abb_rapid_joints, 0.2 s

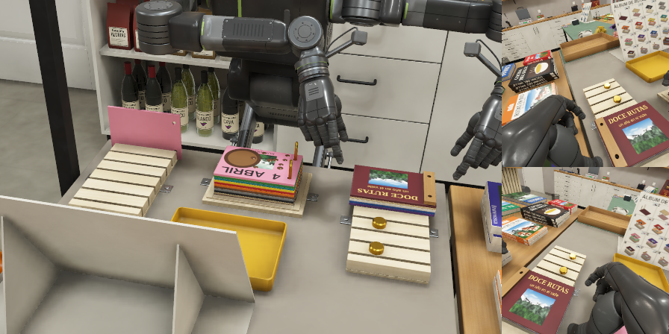R joints 100 -6 -87 86 -129 73 -75, 487 237 912, -1 42 -91, 100 2 0, 46, tips 16 5 124, 15 88 125, 6 44 74, -10 40 66, -21 39 59. L joints 124 91 -111 96 109 -55 9, 481 454 911, 1 -42 -91, -100 -2 0, 45, tips 15 -6 124, 15 -88 125, 6 -44 74, -10 -40 66, -21 -39 59. Torso joints 188. Camera 1547 304 1531, -82 -19 -54, -24 97 2
T_ROB_R: MoveAbsJ [100.1,-6.4,-87.1,86.3,-128.8,73.4,-74.7], vmax, fine, tool0;
T_ROB_R: g_MoveTo 45.5;
T_ROB_R: Set_thumb [15.7,5.5,124.4];
T_ROB_R: Set_index [15.3,88.4,125.2];
T_ROB_R: Set_middle [6.0,43.5,74.3];
T_ROB_R: Set_ring [-9.8,40.2,66.2];
T_ROB_R: Set_little [-21.2,39.3,59.3];
T_ROB_L: MoveAbsJ [124.3,90.6,-110.9,95.5,109.2,-54.8,9.4], vmax, fine, tool0;
T_ROB_L: g_MoveTo 45.3;
T_ROB_L: Set_thumb [15.0,-5.6,124.0];
T_ROB_L: Set_index [14.8,-88.2,125.1];
T_ROB_L: Set_middle [6.4,-43.5,74.4];
T_ROB_L: Set_ring [-9.6,-40.1,65.6];
T_ROB_L: Set_little [-21.5,-39.1,59.2];
Set_torso [188.2];

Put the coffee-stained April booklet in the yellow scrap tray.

T_ROB_R: MoveAbsJ [102.6,-6.0,-87.1,86.5,-126.2,73.3,-74.9], vmax, fine, tool0;
T_ROB_R: g_MoveTo 45.3;
T_ROB_R: Set_thumb [14.9,5.6,124.4];
T_ROB_R: Set_index [15.3,88.3,125.2];
T_ROB_R: Set_middle [6.0,43.6,74.5];
T_ROB_R: Set_ring [-9.8,40.2,66.4];
T_ROB_R: Set_little [-21.0,39.3,59.3];
T_ROB_L: MoveAbsJ [125.6,90.2,-109.6,94.8,109.3,-57.3,9.8], vmax, fine, tool0;
T_ROB_L: g_MoveTo 45.9;
T_ROB_L: Set_thumb [14.9,-5.7,124.0];
T_ROB_L: Set_index [14.8,-88.4,125.1];
T_ROB_L: Set_middle [6.4,-43.6,74.5];
T_ROB_L: Set_ring [-9.7,-40.2,65.2];
T_ROB_L: Set_little [-21.0,-39.1,58.9];
